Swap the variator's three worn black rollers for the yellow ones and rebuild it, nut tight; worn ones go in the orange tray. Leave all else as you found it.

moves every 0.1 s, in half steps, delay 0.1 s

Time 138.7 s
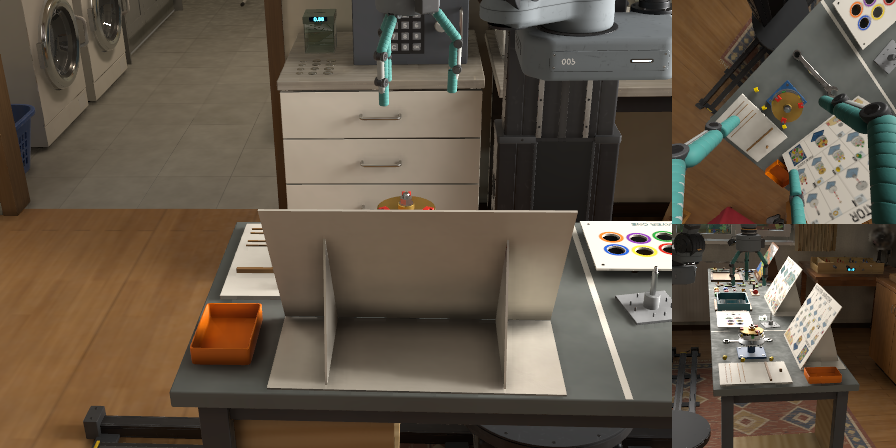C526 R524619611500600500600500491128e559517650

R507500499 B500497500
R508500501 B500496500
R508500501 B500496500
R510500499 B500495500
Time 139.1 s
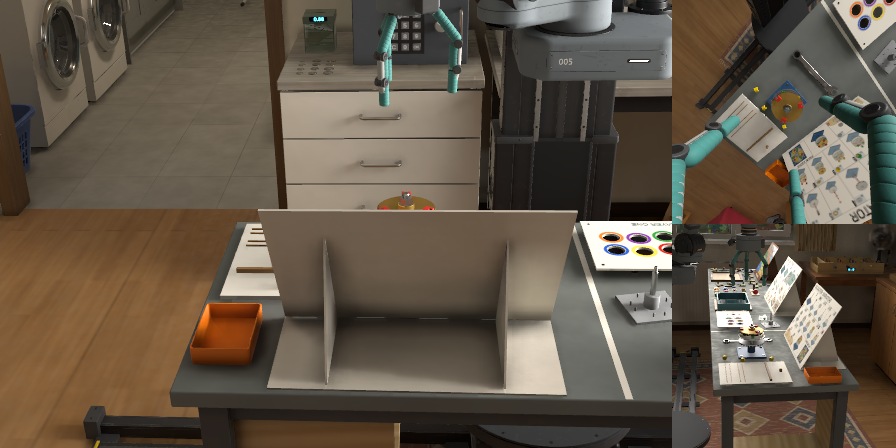C526 R524619611500600500600500491128e559517650

R510500499 B500495500
R512500498 B500494500
R512500498 B500494500
R512500498 B500494500
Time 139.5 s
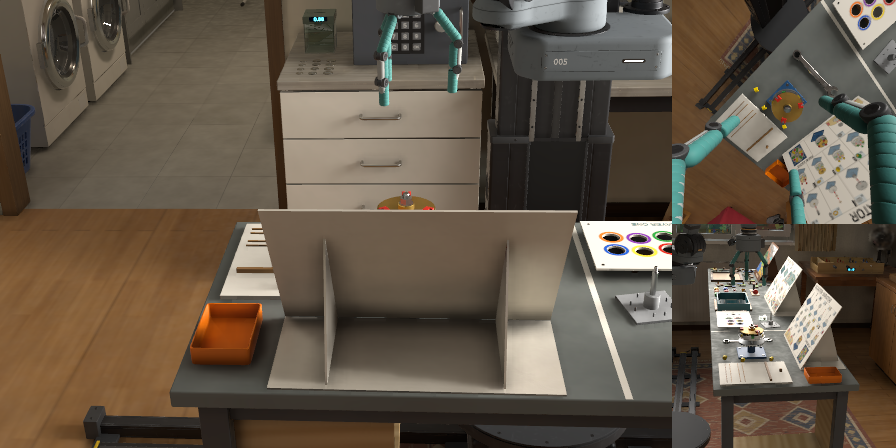C526 R524619611500600500600500491128e558516651

R513500500 B500494500
R514500498 B500493500
R517500499 B500492500
R516500500 B500492500
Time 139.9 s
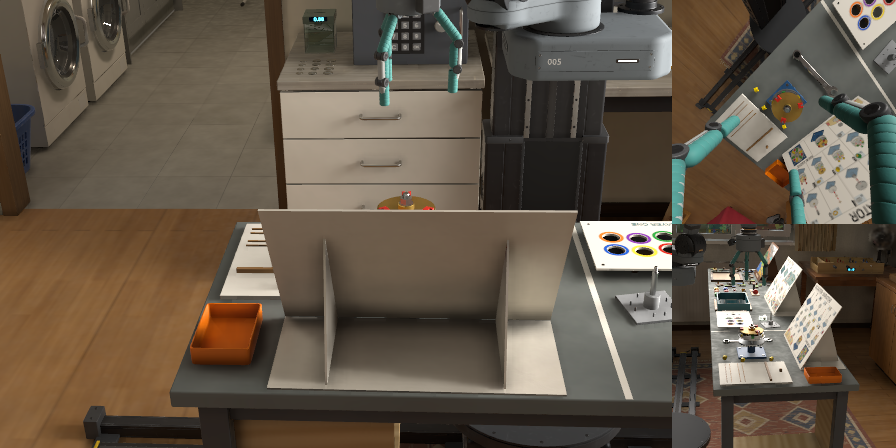C526 R525619611500600500600500491128e557516652

R514500498 B500492500
R519500497 B500491500
R521500498 B500491500
R519500497 B500490500
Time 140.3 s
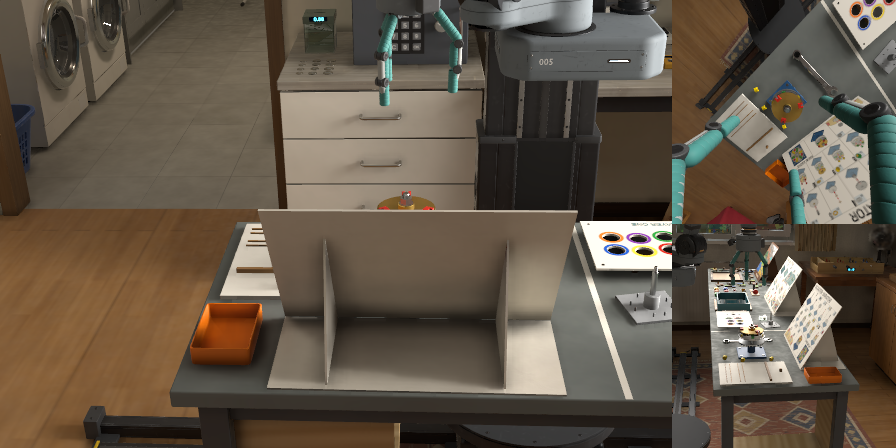C526 R525619611500600500600500491128e555515653

R518500500 B500490500
R520500499 B501490500
R521500498 B501490500
R523502496 B499489500
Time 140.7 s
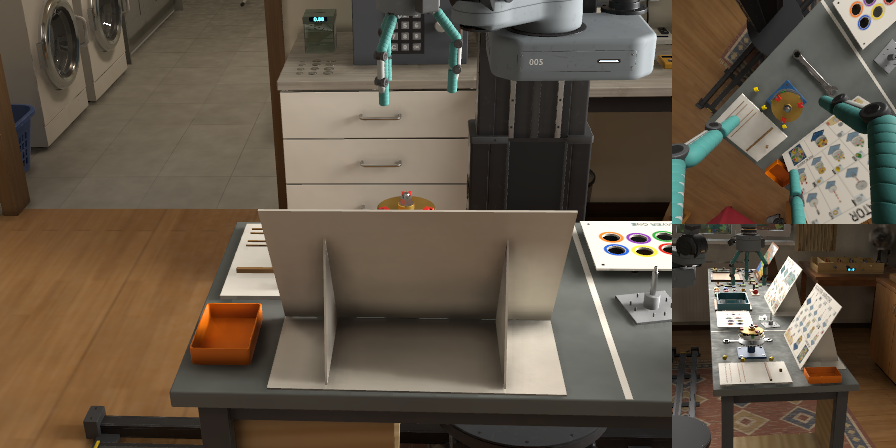C526 R524618611500600500600500491128e554515653

R521500500 B499488500
R521498500 B501488500
R523500496 B501488500
R526502494 B500488500
